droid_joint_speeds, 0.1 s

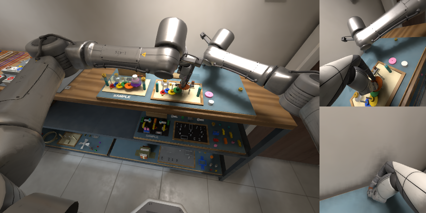R joints 76 36 -69 73 43 -69 107, 882 -140 901, 27 32 -91, 77 -64 0, 0, tips 17 39 134, 18 59 135, 7 47 77, -11 43 69. L joints 82 43 -67 123 57 -82 74, 589 -19 959, 0 0 -100, -91 42 0, 0, tips 17 -40 134, 17 -64 136, 7 -48 71, -11 -45 63. Torso joints 598. Base. Camera 135 13 1296, 67 11 -74, 16 -99 0

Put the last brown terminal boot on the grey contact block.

[-0.09, 0.30, 0.11, 0.56, 0.08, -0.02, -0.17, 1.00, 0.000, 0.000, 0.000, 0.000, 0.000, 0.000, 0.000, 0.001, -0.017, 0.000, 0.000, -0.012, 0.00, 0.00, 0.00, 0.00, 0.00, -0.01, 0.01, 1.00, 0.000, 0.000, 0.000, 0.000, 0.000, 0.000, 0.000, 0.000, 0.000, 0.000, 0.000, 0.000, 0.000, 0.000, 0.000, 0.00]
